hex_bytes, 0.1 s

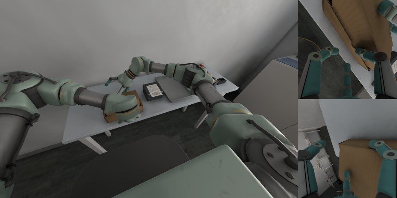R -213 438 448, -69 69 -19, 69 57 -43, 120, tips 0 -68 147, 59 33 146, -60 32 147. L -116 475 307, -17 88 44, -31 -47 82, 49, tips 0 32 147, 29 -16 147, -29 -16 147. Base. Head -20 48. Camera 545, 0 75 67, 100 0 0

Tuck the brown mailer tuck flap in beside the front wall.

7F980D80584F8407992718008008008008008008008008008037CC7BE800800800A038008107FC800800800800800800800800800800800
